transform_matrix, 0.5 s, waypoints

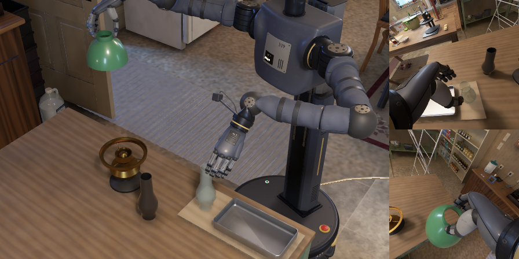R 618 -388 421, 16 26 -95, 85 -52 1, 52, tips 15 13 124, 21 80 125, 4 80 125, -12 73 122, -28 75 109. L 568 189 210, 18 -28 -94, -84 -55 0, 56, tips 15 -11 124, 21 -82 126, 4 -83 125, -12 -83 122, -28 -84 109. Camera 1307 1133 1288, -45 -64 -62, -82 58 0
right matrix: 0.498 0.851 0.165 0.618 0.811 -0.525 0.258 -0.388 0.306 0.005 -0.952 0.421; gripper: 0.052; thumb: 0.015 0.013 0.124; index: 0.021 0.080 0.125; middle: 0.004 0.080 0.125; ring: -0.012 0.073 0.122; little: -0.028 0.075 0.109
left matrix: 0.515 -0.837 0.185 0.568 -0.790 -0.547 -0.275 0.189 0.332 -0.004 -0.943 0.210; gripper: 0.056; thumb: 0.015 -0.011 0.124; index: 0.021 -0.082 0.126; middle: 0.004 -0.083 0.125; ring: -0.012 -0.083 0.122; little: -0.028 -0.084 0.109

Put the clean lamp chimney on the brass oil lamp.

right matrix: 0.497 0.852 0.164 0.618 0.813 -0.523 0.256 -0.387 0.304 0.006 -0.953 0.422; gripper: 0.037; thumb: 0.017 0.041 0.118; index: 0.020 0.062 0.122; middle: 0.004 0.067 0.122; ring: -0.012 0.072 0.122; little: -0.028 0.074 0.109
left matrix: 0.515 -0.837 0.186 0.575 -0.790 -0.547 -0.276 0.176 0.333 -0.005 -0.943 0.167; gripper: 0.047; thumb: 0.015 -0.020 0.124; index: 0.021 -0.078 0.126; middle: 0.004 -0.079 0.125; ring: -0.012 -0.081 0.122; little: -0.028 -0.082 0.109
